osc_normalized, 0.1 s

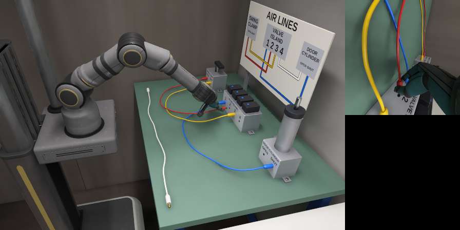R 646 48 43, 74 -9 -66, -3 98 -18, 2, tips 13 30 105, 13 53 106, 6 38 53. Base. Camera 237 -800 655, 17 80 -58, 98 -21 0

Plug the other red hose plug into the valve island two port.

[0.016, 0.000, 0.001, 0.000, 0.000, 0.000, 1.00, 0.000, 0.000, 0.000, 0.000, 0.000, 0.000, 0.000, 0.000, 0.000, 0.000, 0.000, 0.000]
